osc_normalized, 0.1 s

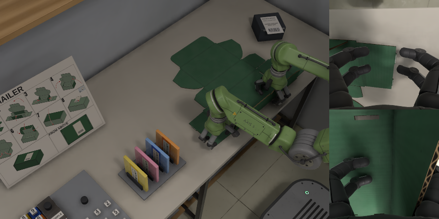R 462 -39 0, -2 0 -100, -100 0 2, 47, tips 18 -31 130, 18 32 130, -18 32 130, -18 -30 130. L 465 281 27, 1 -13 -99, 0 99 -13, 48, tips 18 32 131, 18 -32 131, -18 -32 131, -18 32 131. Base. Camera 23 961 1237, 44 -41 -80, -68 -74 0

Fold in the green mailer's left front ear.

[0.000, 0.000, 0.000, 0.000, 0.000, 0.000, 0.14, 0.000, 0.000, 0.000, 0.000, 0.000, 0.000, 0.000, 0.000, 0.000, 0.000, -0.008, 0.006, -0.132, -0.022, -0.016, 0.028, -0.001, 0.000, 0.24, 0.000, 0.000, 0.000, 0.000, 0.000, 0.000, 0.000, 0.000, 0.000, 0.000, 0.000, 0.000, 0.000, 0.000, 0.000]
